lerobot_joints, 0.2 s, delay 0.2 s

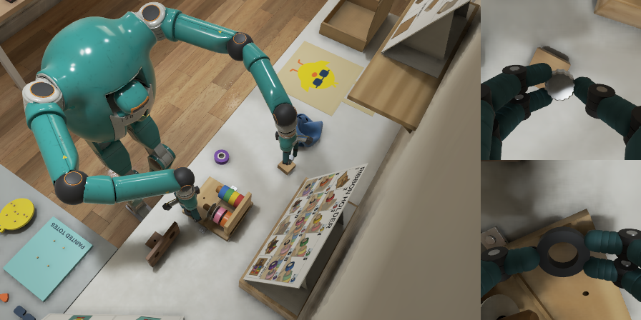R joints 96 48 -88 88 91 -72 -103, 518 -131 40, 1 -1 -100, -96 28 -1, 32, tips 0 -24 129, 12 25 131, -12 24 130. L joints 99 43 -82 51 -92 76 -40, 679 234 111, 19 8 -98, 33 -94 -1, 15, tips 0 18 145, 12 -15 145, -12 -14 145. Torso joints 457. Base. Camera 973 -454 1298, -31 41 -86, 78 63 2
{"right_j1.pos": 95.8, "right_j2.pos": 48.2, "right_j3.pos": -88.5, "right_j4.pos": 88.4, "right_j5.pos": 90.6, "right_j6.pos": -72.5, "right_j7.pos": -103.2, "right_grip.pos": 25, "right_thumb_x.pos": 0.0, "right_thumb_y.pos": -24.3, "right_thumb_z.pos": 129.0, "right_index_x.pos": 11.5, "right_index_y.pos": 24.8, "right_index_z.pos": 130.5, "right_middle_x.pos": -11.5, "right_middle_y.pos": 24.3, "right_middle_z.pos": 130.4, "left_j1.pos": 98.5, "left_j2.pos": 43.2, "left_j3.pos": -81.7, "left_j4.pos": 51.5, "left_j5.pos": -92.4, "left_j6.pos": 76.0, "left_j7.pos": -40.1, "left_grip.pos": 12, "left_thumb_x.pos": 0.0, "left_thumb_y.pos": 18.0, "left_thumb_z.pos": 144.9, "left_index_x.pos": 11.5, "left_index_y.pos": -15.3, "left_index_z.pos": 145.3, "left_middle_x.pos": -11.5, "left_middle_y.pos": -13.9, "left_middle_z.pos": 145.3, "t1.pos": 457.1, "forward.pos": 0.0, "left.pos": 0.0, "turn_left.pos": 0.0}

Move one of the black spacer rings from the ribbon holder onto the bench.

{"right_j1.pos": 95.7, "right_j2.pos": 51.1, "right_j3.pos": -88.3, "right_j4.pos": 98.0, "right_j5.pos": 88.6, "right_j6.pos": -73.0, "right_j7.pos": -122.8, "right_grip.pos": 13, "right_thumb_x.pos": 0.0, "right_thumb_y.pos": -17.8, "right_thumb_z.pos": 126.5, "right_index_x.pos": 11.5, "right_index_y.pos": 19.0, "right_index_z.pos": 128.6, "right_middle_x.pos": -11.5, "right_middle_y.pos": 18.5, "right_middle_z.pos": 128.6, "left_j1.pos": 98.6, "left_j2.pos": 43.2, "left_j3.pos": -81.7, "left_j4.pos": 51.6, "left_j5.pos": -92.4, "left_j6.pos": 76.0, "left_j7.pos": -40.1, "left_grip.pos": 1, "left_thumb_x.pos": 0.0, "left_thumb_y.pos": 4.6, "left_thumb_z.pos": 139.4, "left_index_x.pos": 11.5, "left_index_y.pos": -5.3, "left_index_z.pos": 141.3, "left_middle_x.pos": -11.5, "left_middle_y.pos": -4.7, "left_middle_z.pos": 142.4, "t1.pos": 457.0, "forward.pos": 0.1, "left.pos": -0.1, "turn_left.pos": 0.0}
